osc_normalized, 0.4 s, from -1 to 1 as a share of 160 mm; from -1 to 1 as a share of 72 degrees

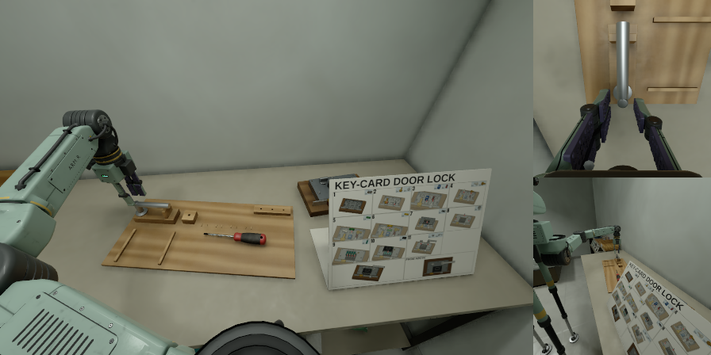R 732 364 875, 0 0 -100, -98 17 0, 32. Base. Camera 240 -9 1354, 74 -8 -66, -10 -99 0

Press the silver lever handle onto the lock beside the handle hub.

[-0.002, 0.002, -0.044, 0.000, 0.000, 0.000, 0.47, 0.000, 0.000, 0.000]
